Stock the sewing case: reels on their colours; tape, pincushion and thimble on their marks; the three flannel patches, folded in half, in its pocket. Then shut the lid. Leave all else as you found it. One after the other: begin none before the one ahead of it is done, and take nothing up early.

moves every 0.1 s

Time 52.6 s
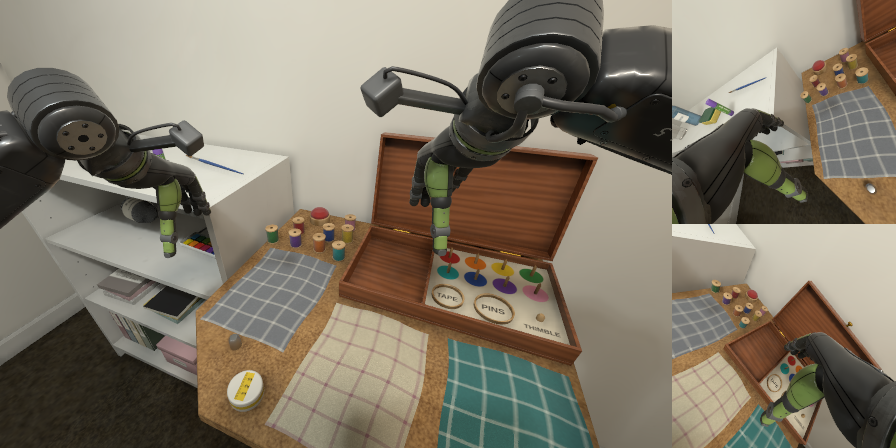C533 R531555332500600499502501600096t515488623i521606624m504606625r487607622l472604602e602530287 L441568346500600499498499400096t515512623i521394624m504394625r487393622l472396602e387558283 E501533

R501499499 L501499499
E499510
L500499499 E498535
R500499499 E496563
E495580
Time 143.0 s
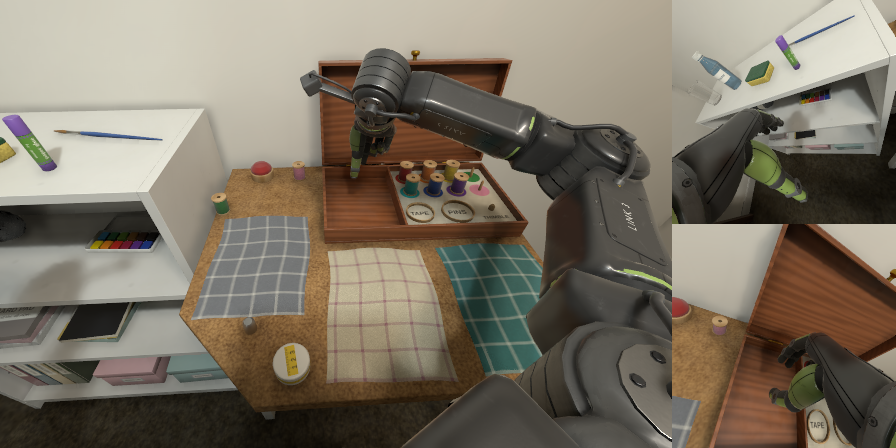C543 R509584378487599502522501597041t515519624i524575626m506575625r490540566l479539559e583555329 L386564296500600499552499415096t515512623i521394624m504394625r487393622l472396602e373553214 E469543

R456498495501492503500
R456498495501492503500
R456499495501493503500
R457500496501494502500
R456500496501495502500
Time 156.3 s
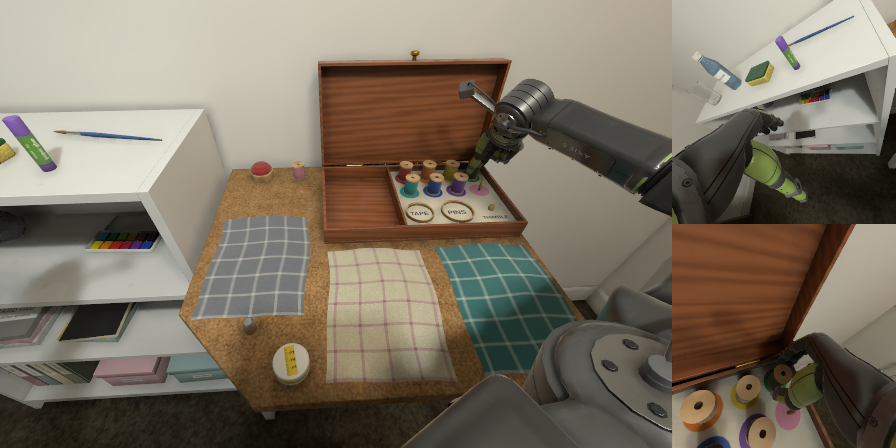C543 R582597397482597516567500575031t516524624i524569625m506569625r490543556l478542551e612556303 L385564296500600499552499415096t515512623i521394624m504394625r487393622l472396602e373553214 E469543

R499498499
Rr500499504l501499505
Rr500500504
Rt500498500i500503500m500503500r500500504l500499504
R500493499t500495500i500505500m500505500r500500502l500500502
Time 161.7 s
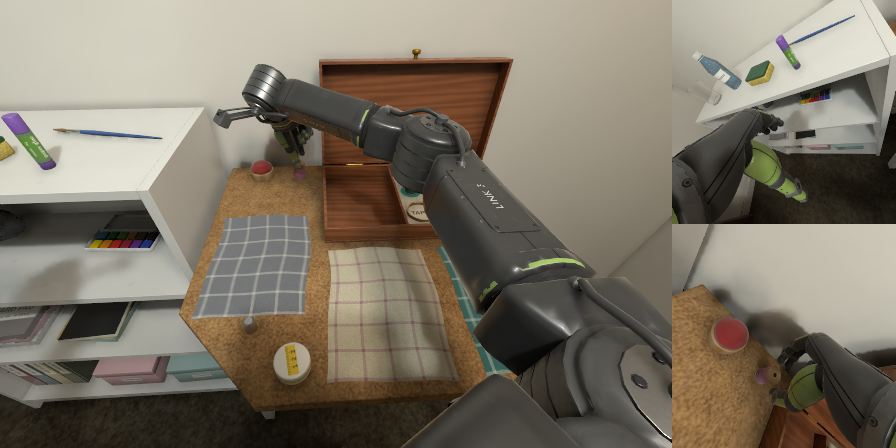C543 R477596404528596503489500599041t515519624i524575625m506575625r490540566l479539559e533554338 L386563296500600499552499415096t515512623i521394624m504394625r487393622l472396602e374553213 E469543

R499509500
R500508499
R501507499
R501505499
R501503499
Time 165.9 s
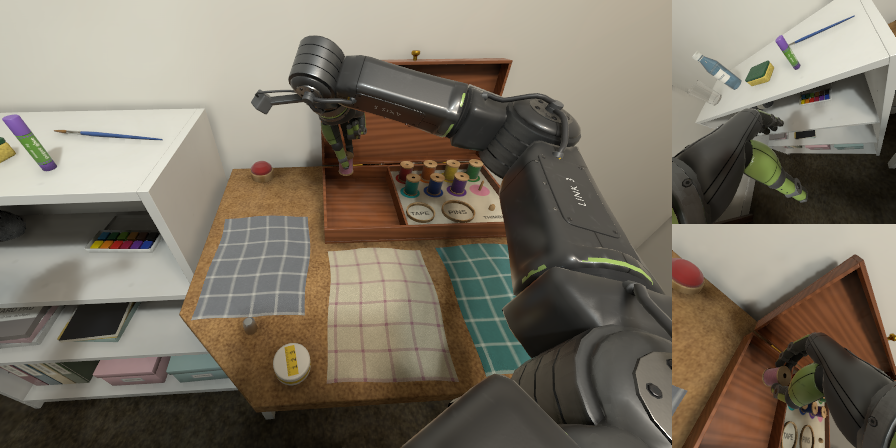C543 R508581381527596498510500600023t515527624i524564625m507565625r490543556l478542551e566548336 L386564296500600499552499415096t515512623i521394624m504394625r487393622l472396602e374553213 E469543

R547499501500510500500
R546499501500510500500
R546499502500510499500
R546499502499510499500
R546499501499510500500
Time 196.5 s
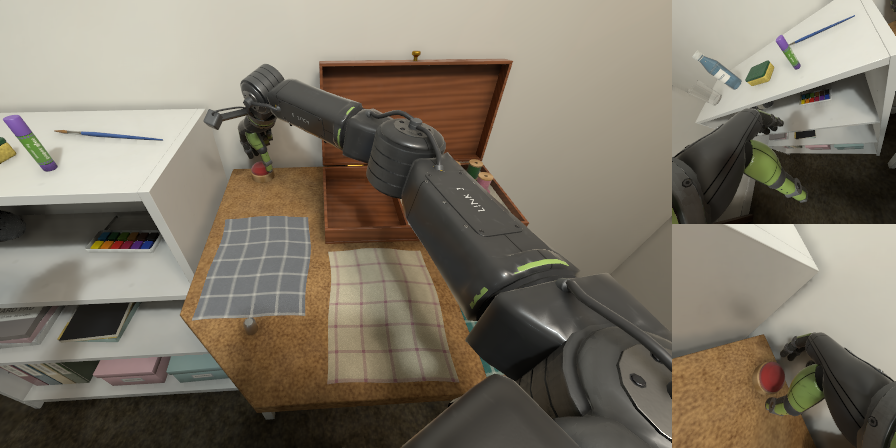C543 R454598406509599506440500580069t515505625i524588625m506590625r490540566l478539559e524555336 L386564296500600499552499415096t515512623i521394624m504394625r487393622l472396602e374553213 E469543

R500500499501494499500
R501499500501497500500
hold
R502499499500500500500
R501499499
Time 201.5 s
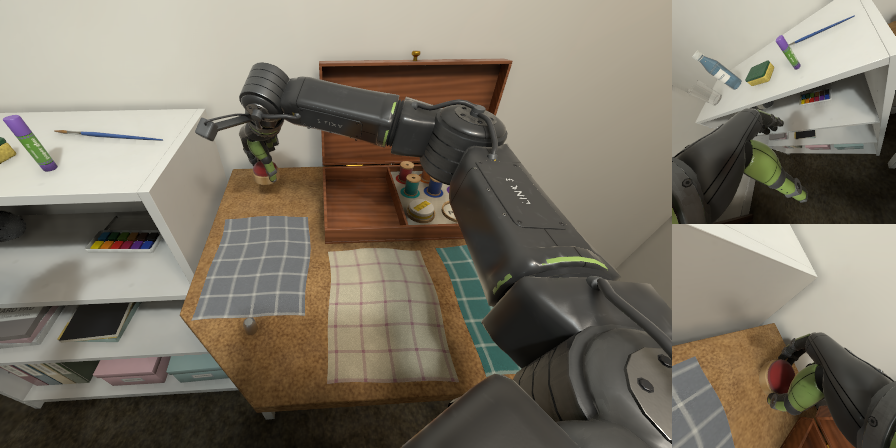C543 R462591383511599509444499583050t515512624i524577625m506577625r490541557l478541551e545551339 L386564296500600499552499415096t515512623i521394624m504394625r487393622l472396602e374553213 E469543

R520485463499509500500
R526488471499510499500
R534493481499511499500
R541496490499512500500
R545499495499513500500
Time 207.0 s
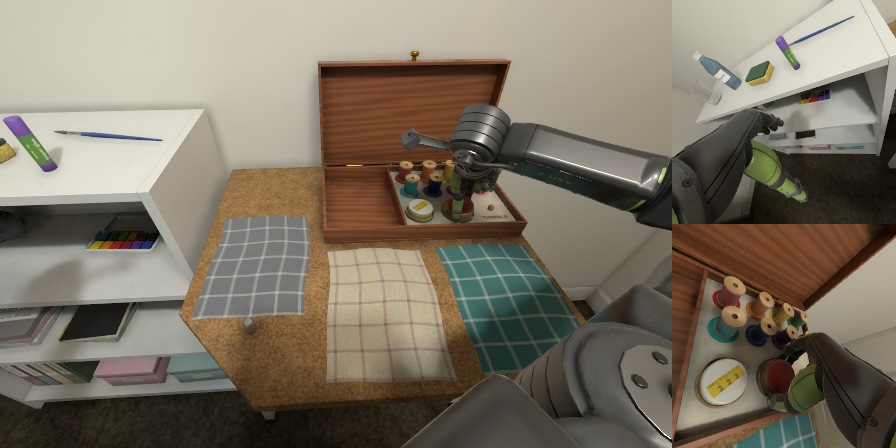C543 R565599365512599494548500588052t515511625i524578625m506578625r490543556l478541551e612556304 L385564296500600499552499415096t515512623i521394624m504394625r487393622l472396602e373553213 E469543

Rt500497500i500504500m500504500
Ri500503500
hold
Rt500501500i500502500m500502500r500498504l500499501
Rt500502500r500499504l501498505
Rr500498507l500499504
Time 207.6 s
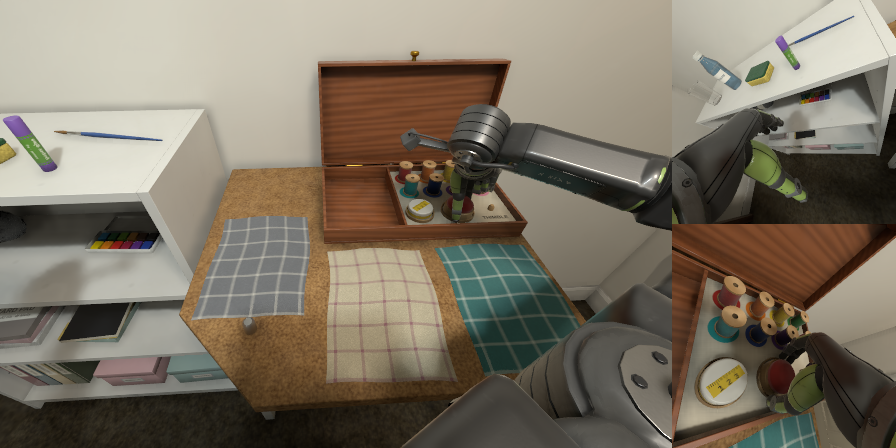C543 R565599365512599494548500588059t515509625i524582625m506582625r490541559l478540553e611556303 L385564296500600499552499415096t515512623i521394624m504394625r487393622l472396602e373553213 E469543

Rl500499503
Rr500499505l500500502
R499497499r500500502 L500497499
R499491499l501500502e500492500 L500491499e500492500
R500483500r500500501e500483500 L499483499e500483500
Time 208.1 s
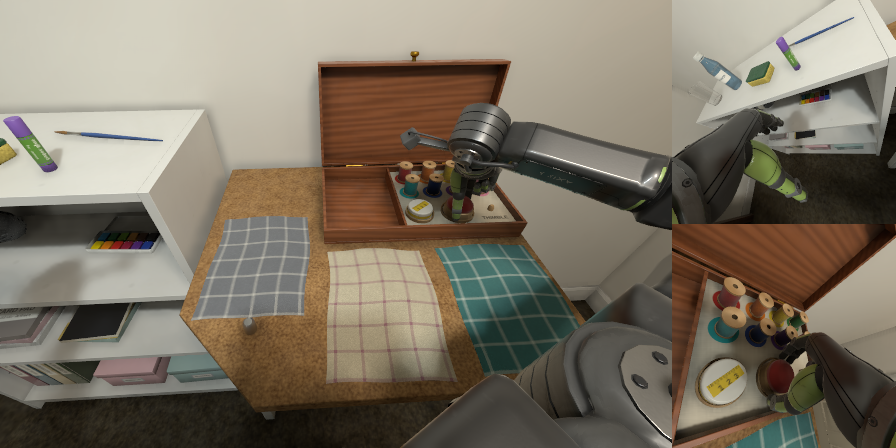C543 R564599365512599494548500588058t515510625i524583625m506583625r490540565l478540557e611556304 L386563296500600499552499415096t515512623i521394624m504394625r487393622l472396602e373553214 E469543

R500476500l500500502e500478500 L499477499e500478500
R500473499e500478500 L499473499e500477502
R499474499t500501500e500479500 L500474499e500477502
R499478499e500479500 L500478499e500479500
R500479499e500479500 L500481500e500480499
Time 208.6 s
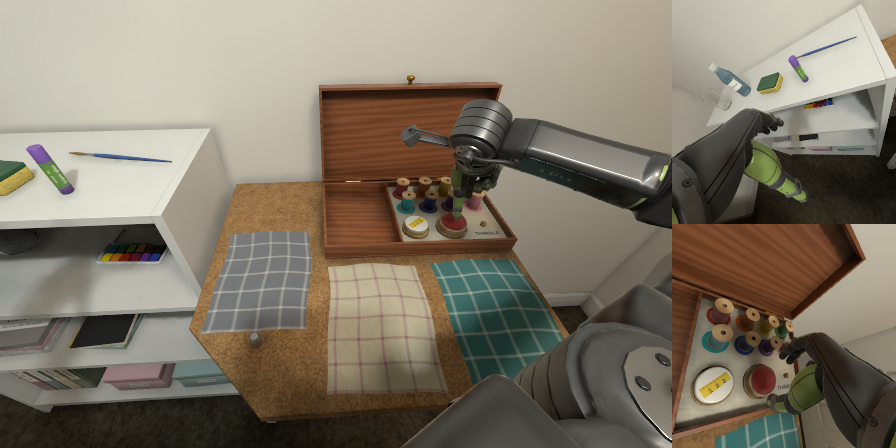C543 R564597365512599494548500588058t515510625i524583625m506583625r490540566l478540559e611556304 L385562296500600499552499415096t515512623i521394624m504394625r487393622l472396602e373552214 E469543

R500478499e500479500 L500480500e500479500
R500478499e500479500 L500478499e500479500
R500481499e500479500 L500480498e500480499
R500486499e500481500 L500487499e499483497
L499494499
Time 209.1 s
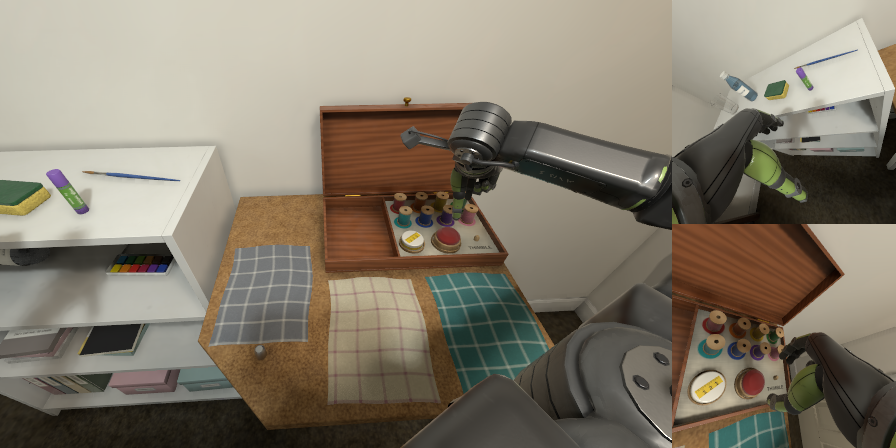C543 R565599365512599493548500588057t515511625i524583625m506583625r490540566l478540559e611556303 L386563296500600499552499415096t515512623i521394624m504394625r487393622l472396602e373553213 E469543

hold
hold
hold
hold
hold
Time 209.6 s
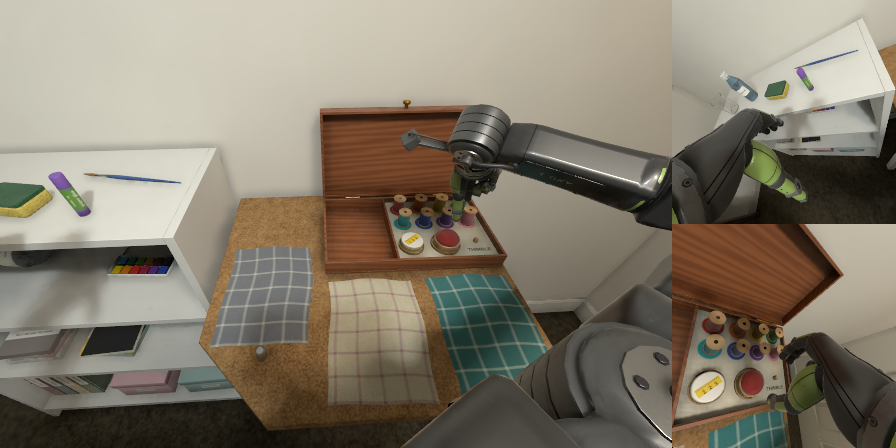C543 R565599365512599494548500588057t515511625i524583625m506583625r490540566l478540559e612556303 L385564296500600499552499415096t515512623i521394624m504394625r487393622l472396602e373553213 E469543

B500500494
B500501485
Rl501499501 B500501473
B500502463
B500502453
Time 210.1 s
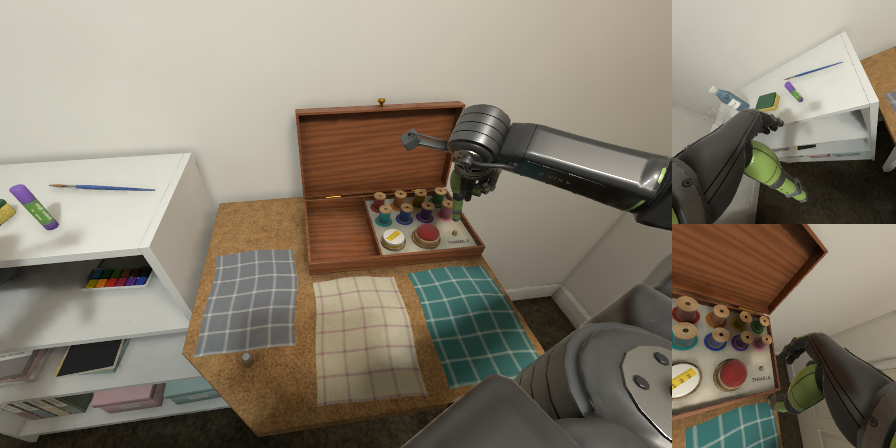C543 R565599365512599494548500588057t515511625i524583625m507583625r490540566l479539560e612556303 L385564296500600499552499415096t515512623i521394624m504394625r487393622l472396602e373553213 E469543

B500502445
B500502438
B500503432
B500503427
B500504423
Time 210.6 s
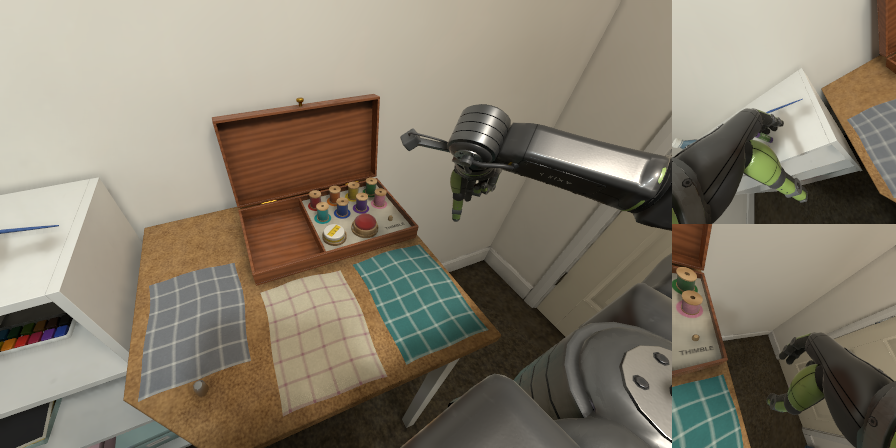C543 R565599365512599494548500588057t515511625i524583625m507583625r490540566l479539560e609556307 L385564296500600499552499415096t515512623i521394624m504394625r487393622l472396602e374553209 E469543

B501504421
B501503422
B500503424
B500503427
B500503431
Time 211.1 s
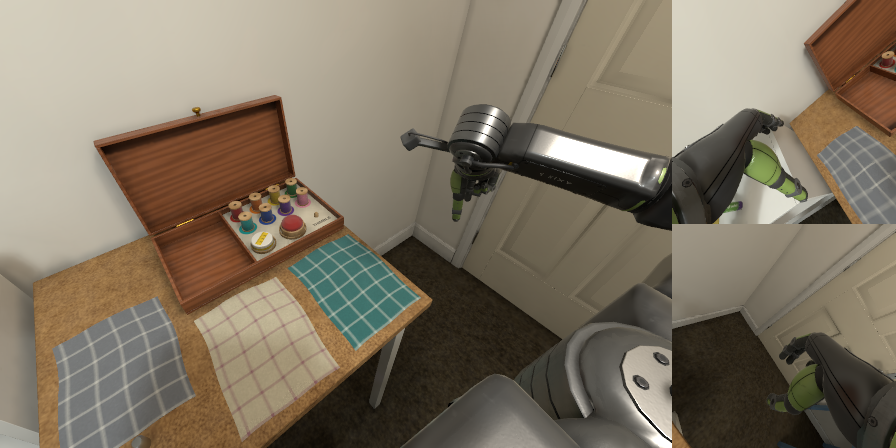C543 R565599365512599494548500588057t515511625i524583625m507583625r490540566l479539560e609556306 L385564296500600499552499415096t515512623i521394624m504394625r487393622l472396602e374553210 E469543

B500503437
B500502444
B500502453
B500502462
B500501473
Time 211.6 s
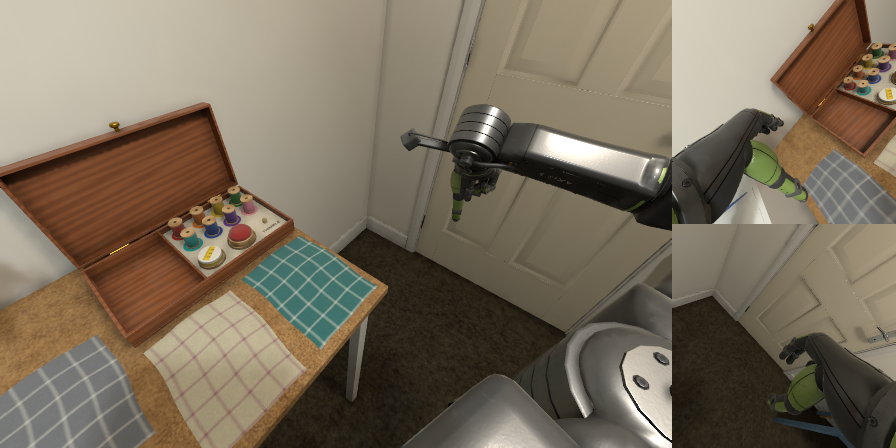C543 R565599365511599494548500588057t515511625i524583625m507583625r490540566l479539560e611556304 L385564296500600499552499415096t515512623i521394624m504394625r487393622l472396602e373553212 E469543

B500500484
hold
hold
hold
hold
hold
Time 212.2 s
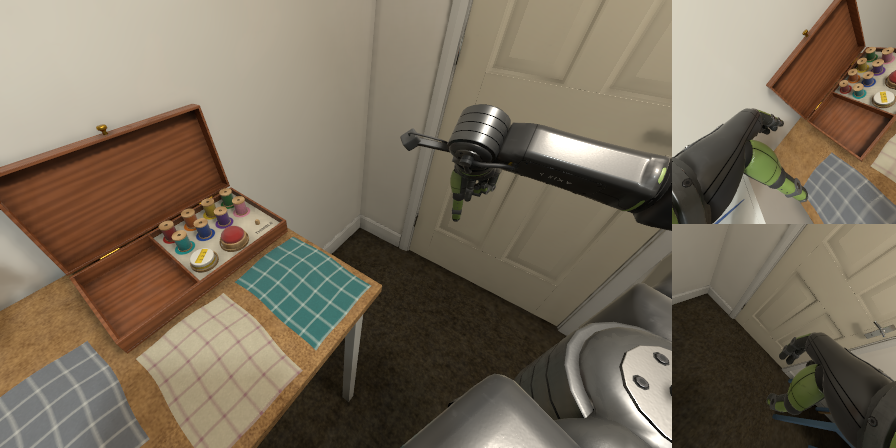C543 R565599365512599494548500588057t515511625i524583625m507583625r490540566l479539560e612556303 L385564296500600499552499415096t515512623i521394624m504394625r487393622l472396602e373553213 E469543

E502500
E520504
E550510
E584518
E608523
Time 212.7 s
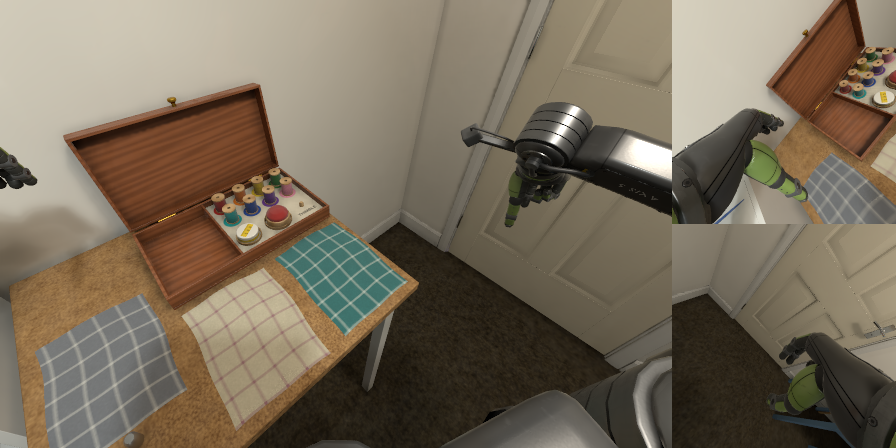C545 R587598352510599492563500578057t515511625i524583625m507583625r490540566l479539560e623556284 L399563315500600499537499407096t515512623i521394624m504394625r487393622l472396602e373552236 E478545

E616525
E605523
E578517
hold
hold
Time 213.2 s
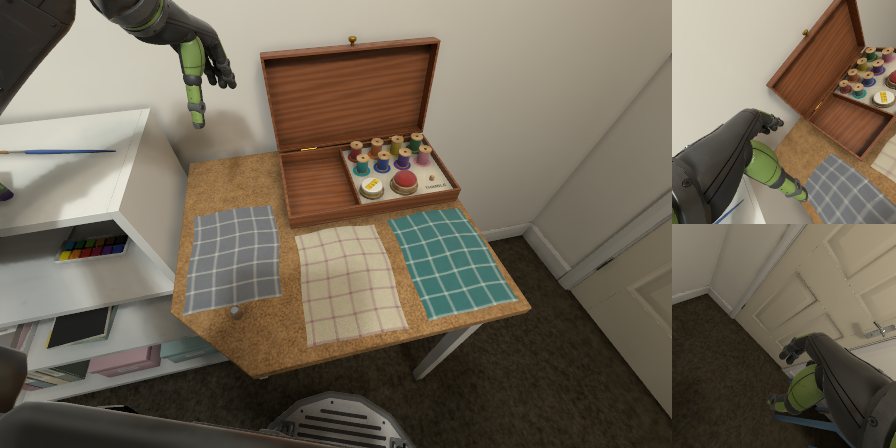C552 R637596295505599488593500537057t515511625i524583625m507583625r490540566l479539560e635553218 L455560355500600499486499401096t515512623i521394624m504394625r487393622l472396602e393550299 E508551

hold
hold
hold
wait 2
R494499502500498500500t500510500i500489500m500489500
R487500506501495500500t500512500i500488500m500488500
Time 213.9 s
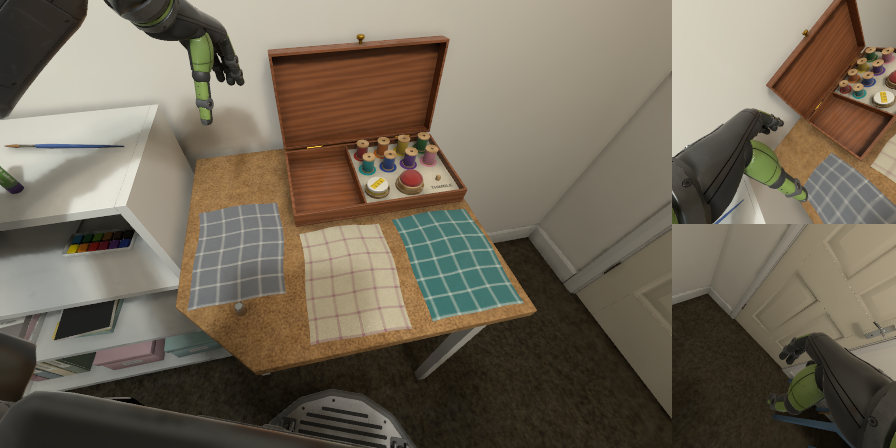C552 R637596294505599488593500537053t515513625i524581626m507580626r490540566l479539560e635553216 L457560356500600499485499401096t515512623i521394624m504394625r487393622l472396602e394550300 E509552

R479501511501491501500t500511500i500490500m500493500
R473502515501489501500t500505499i500498499m500498499l500500499
R468502518501487501500t500502500i500499500m500498500l500501500
R464502520502485502500t500504499i500497499m500496499l500500499
R462503521502484502500t500499500i500501500m499500500l500500501
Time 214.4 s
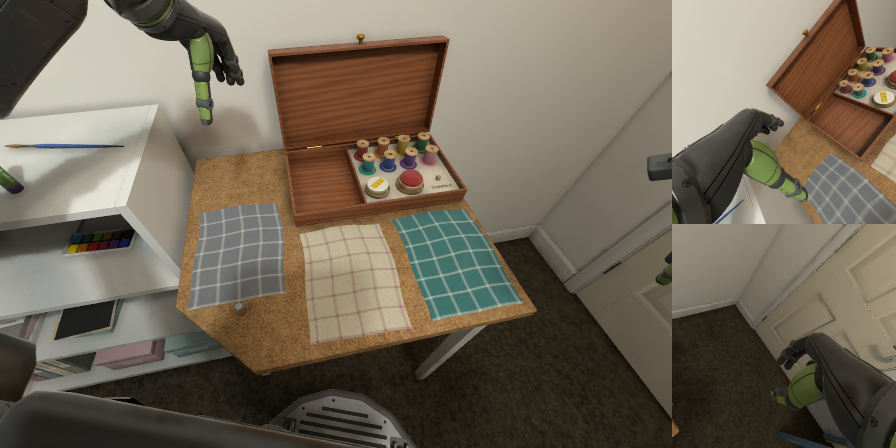C552 R625597301505599490584501554033t515523624i524571625m506571625r490540566l479539559e635553224 L457560356500600499485499401096t515512623i521394624m504394625r487393622l472396602e394550300 E509552

R462503520501484502500t500499500i500499500m500500501
R462503520501484502500i500500501m500501501
R462503521502484502500
R462503521502484502500l500500499
R462503521502484502500e496499527
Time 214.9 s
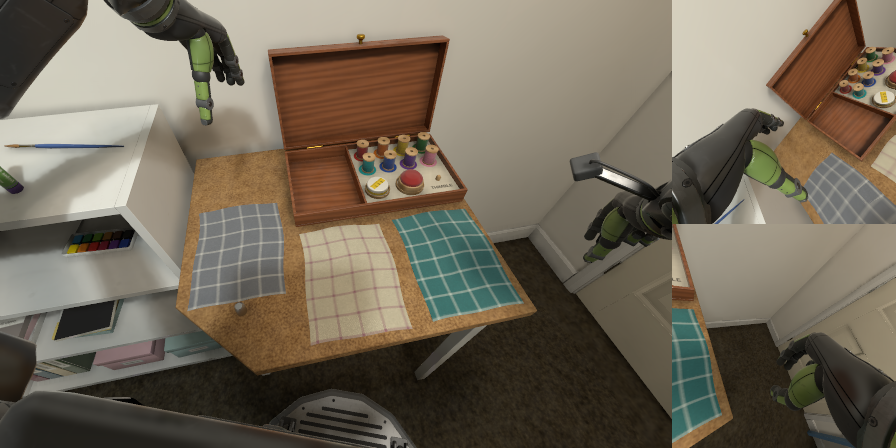C552 R602600314504600495561502579033t515523624i524570626m506571626r490540566l479539560e634554238 L457560356500600499485499401096t515512623i521394624m504394625r487393622l472396602e394550300 E509552

R463502520502484502500e495499526
R463502520502484502500e494500526
R463503520502484502500e492501527
R463503520502484501500
R462503517502485501500
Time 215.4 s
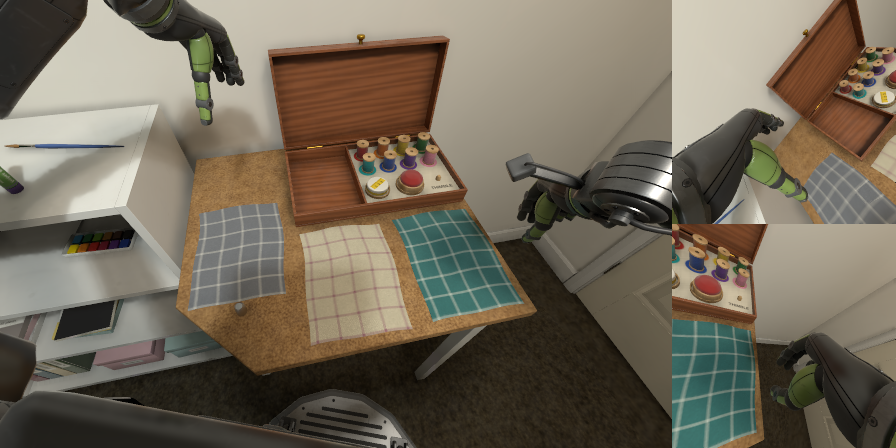C552 R581602326502600498535501594033t515523624i524570626m506571626r490540566l479539559e631554252 L457560356500600499485499401096t515512623i521394624m504394625r487393622l472396602e394550300 E509552

R461503513502485502500
R459503506501485502500
R456503498500484501500
R454503493500484500500
R454503491501485500500
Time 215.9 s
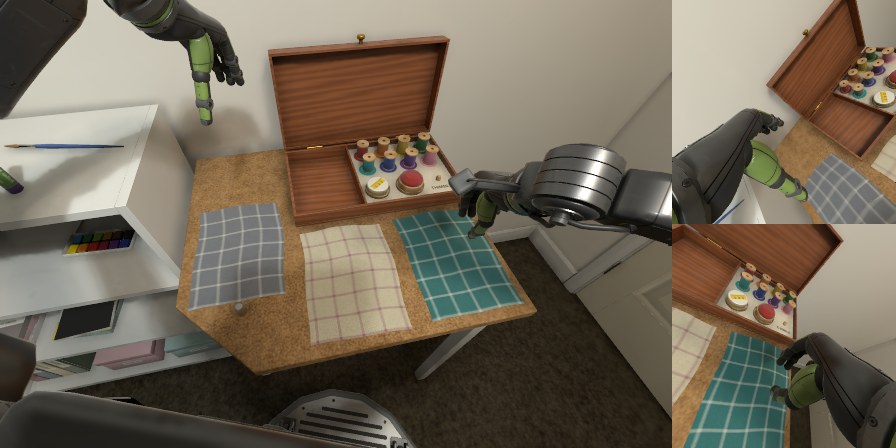C552 R558604328500600499506501600033t515523624i524570626m506571626r490540566l479539559e624556266 L457560355500600499485499401096t515512623i521394624m504394625r487393622l472396602e394550300 E509552

R455503491501486500500
R455503491500485500500e483499525
R455503491500485500500e479501526
R454503490500485500500e478502526
R454503490500485501500
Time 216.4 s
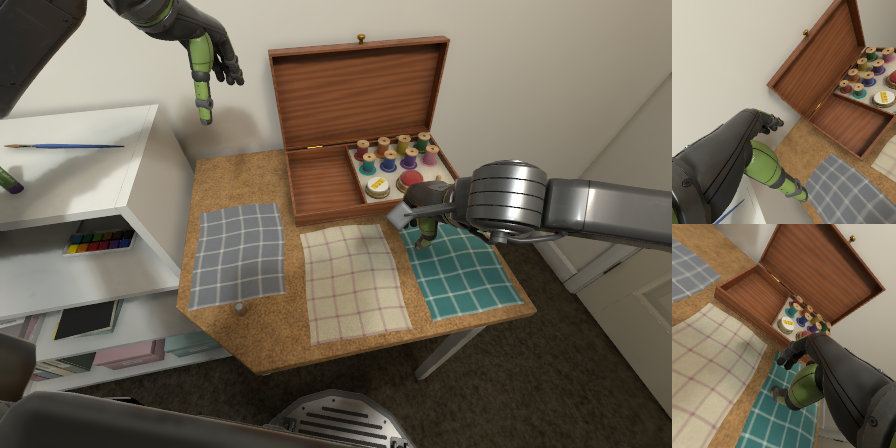C552 R533606323501600500478500597033t515523624i524570626m506571626r490540566l479539559e613557280 L457560355500600499485499401096t515512623i521394624m504394625r487393622l472396602e395549300 E509552

R455504491500485501500
R455503491500485500500
R455504490500485500500
R456504489500486500500
R456503487500487501500
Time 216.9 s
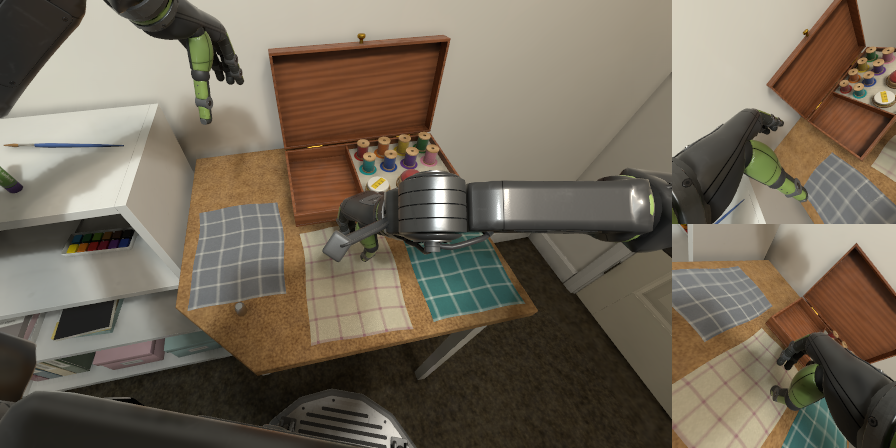C552 R508609318501600500451501587033t515523624i524570626m506571626r490540566l479539559e597559293 L457560355500600499485499401096t515512623i521394624m504394625r487393622l472396602e395549300 E509552

R457503485500489501500
R458504483500490501500
R458505481500490500500
R459505480500490500500
R459504481501491501500
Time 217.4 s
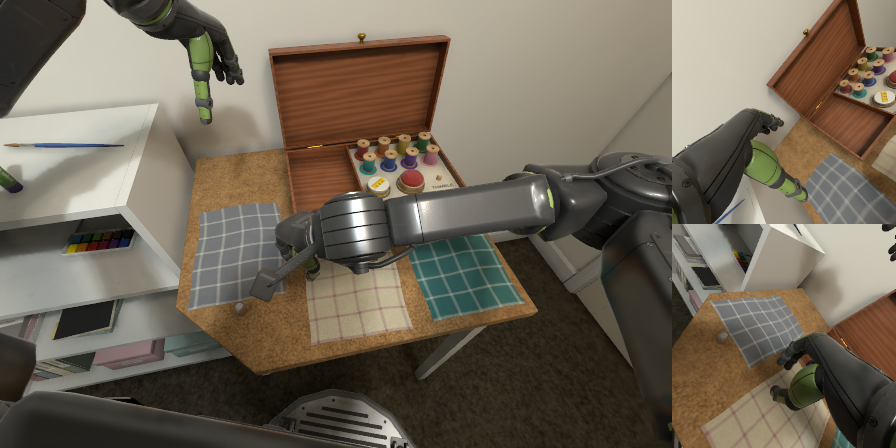C552 R484612309501600500435501576033t515523624i524570626m506571626r490540566l479539559e577561301 L457560355500600499485499401096t515512623i521394624m504394625r487393622l472396602e395549300 E509552

R459504481500491501500
R459505481500491500500e461508505
R461506482500491500500e461522500
R468509485500493501500e471522498
R478512489500495501500e479516497
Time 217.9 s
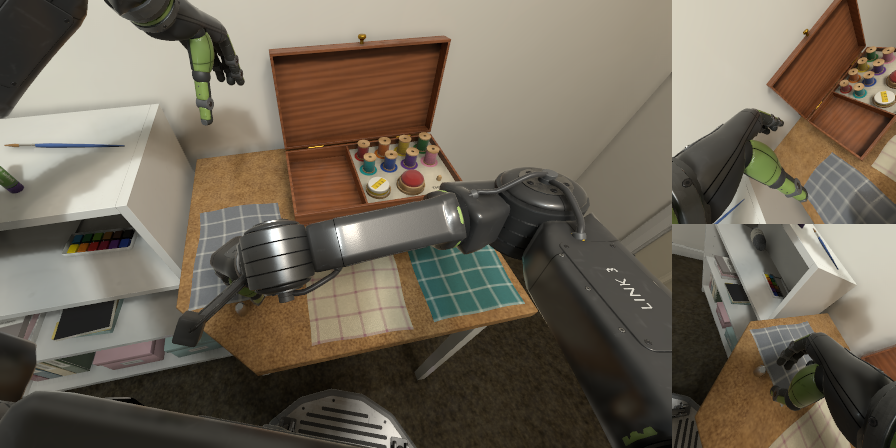C552 R463616300500600499423501564033t515523624i524570626m506571626r490540566l479539559e557568303 L457561355500600499485499401096t515512623i521394624m504394625r487393622l472396602e395549300 E509552

R488512494501497500500e488514497
R494511496e494514497
R498506498500499501500e498508498
Re500504499
hold
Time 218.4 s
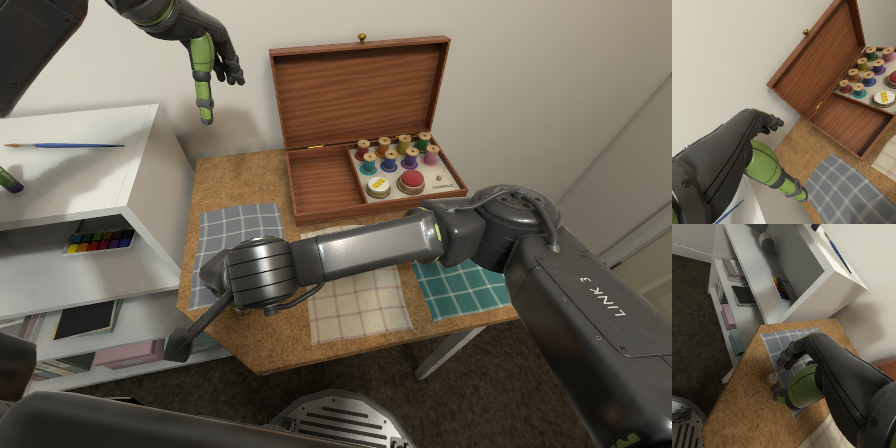C552 R458620298500600500421500561033t515523624i524570626m506571626r490540566l479539559e554574302 L457560355500600499485499401096t515512623i521394624m504394625r487393622l472396602e395549300 E509552

hold
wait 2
R502499499
hold
R502499499
hold
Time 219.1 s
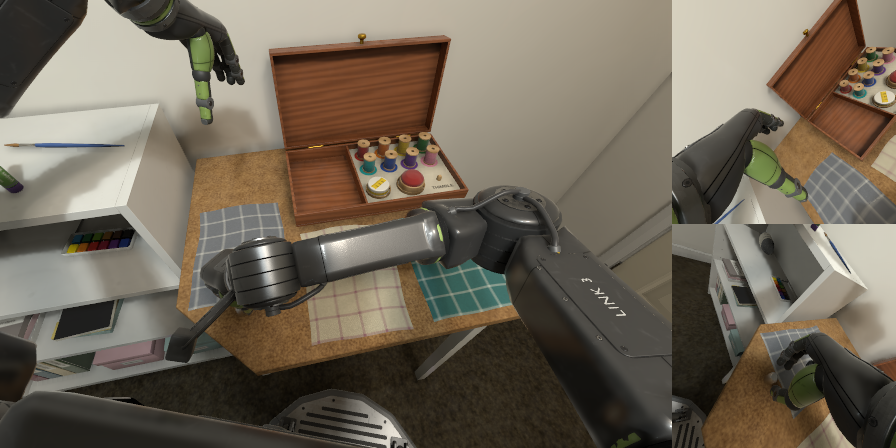C552 R459620298500600500421500562033t515523624i524570626m506571626r490540566l479539559e554574302 L457560355500600499485499401096t515512623i521394624m504394625r487393622l472396602e395549300 E509552

hold
hold
R500501499e498505498
R500504498501501500500e498510497
R500506498e498513496
R500508498e498515495
